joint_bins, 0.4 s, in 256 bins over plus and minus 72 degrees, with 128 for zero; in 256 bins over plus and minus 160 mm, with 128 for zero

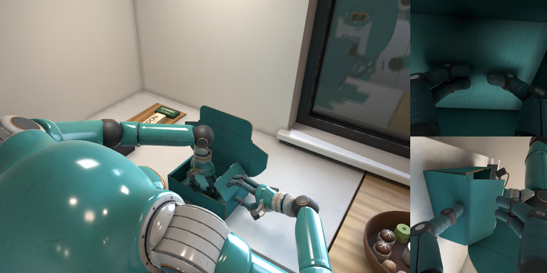R joints 29 44 -23 91 117 -61 -86, 453 -110 97, 9 95 -29, -11 30 95, 50, tips 0 -33 144, 12 34 145, -12 34 144. L joints 69 23 -60 75 61 -89 -33, 489 35 -1, 0 1 -100, 5 100 1, 21, tips 0 20 127, 12 -18 128, -12 -18 128. Torso joints 475. Base. Camera -271 -451 847, 70 44 -56, 53 -85 1

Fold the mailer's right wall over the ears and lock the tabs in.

129 128 126 127 126 129 129 82 128 132 126 128 124 126 128 125 126 128 128 128 128 128 128 128 58 128 129 129 128 128 128 128 128 128 128 128 128 128
